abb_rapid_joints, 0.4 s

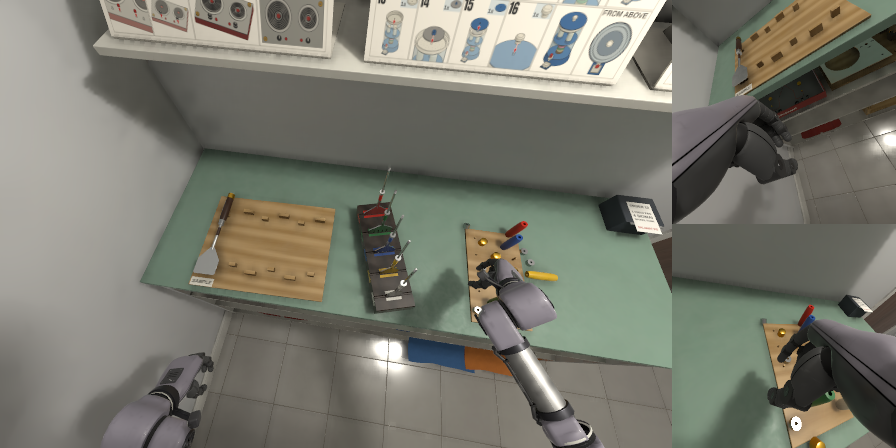R joints -26 33 122 1 -69 78, 365 -424 131, 15 19 -97, 63 -78 -6, 25, tips 15 19 124, 23 73 125, 5 44 74, -11 40 66, -27 38 60. L joints -50 28 132 10 -55 20, 195 337 73, -21 0 -98, -98 4 21, 26, tips 15 -26 124, 22 -68 126, 5 -68 126, -11 -40 66, -27 -38 59. Torso joints 619. Base. Camera 222 -7 851, 44 -5 -90, -11 -99 0
T_ROB_R: MoveAbsJ [-25.5,33.4,121.9,1.5,-69.2,77.6], vmax, fine, tool0;
T_ROB_R: g_MoveTo 24.7;
T_ROB_R: Set_thumb [15.3,18.7,124.3];
T_ROB_R: Set_index [22.8,73.0,125.5];
T_ROB_R: Set_middle [5.0,43.7,74.2];
T_ROB_R: Set_ring [-11.3,39.8,66.1];
T_ROB_R: Set_little [-27.1,37.8,59.9];
T_ROB_L: MoveAbsJ [-49.9,28.2,132.0,10.3,-55.3,20.0], vmax, fine, tool0;
T_ROB_L: g_MoveTo 26.5;
T_ROB_L: Set_thumb [14.6,-26.2,124.1];
T_ROB_L: Set_index [22.3,-67.6,125.6];
T_ROB_L: Set_middle [5.0,-67.7,125.6];
T_ROB_L: Set_ring [-11.3,-39.8,65.6];
T_ROB_L: Set_little [-27.1,-37.8,59.2];
Set_torso [619.1];
Set_base [0.0,0.0,0.0];

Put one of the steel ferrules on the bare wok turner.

T_ROB_R: MoveAbsJ [-7.3,22.5,102.6,-9.6,-72.5,92.9], vmax, fine, tool0;
T_ROB_R: g_MoveTo 21.7;
T_ROB_R: Set_thumb [14.4,20.4,124.0];
T_ROB_R: Set_index [22.8,72.0,125.5];
T_ROB_R: Set_middle [5.0,43.7,74.9];
T_ROB_R: Set_ring [-11.4,39.5,66.0];
T_ROB_R: Set_little [-27.1,37.8,59.6];
T_ROB_L: MoveAbsJ [-49.9,28.3,132.1,10.4,-55.4,20.0], vmax, fine, tool0;
T_ROB_L: g_MoveTo 26.7;
T_ROB_L: Set_thumb [14.6,-26.1,124.1];
T_ROB_L: Set_index [22.5,-67.6,125.6];
T_ROB_L: Set_middle [5.0,-67.8,125.6];
T_ROB_L: Set_ring [-11.5,-39.9,65.2];
T_ROB_L: Set_little [-27.4,-37.9,58.6];
Set_base [0.2,0.1,0.0];
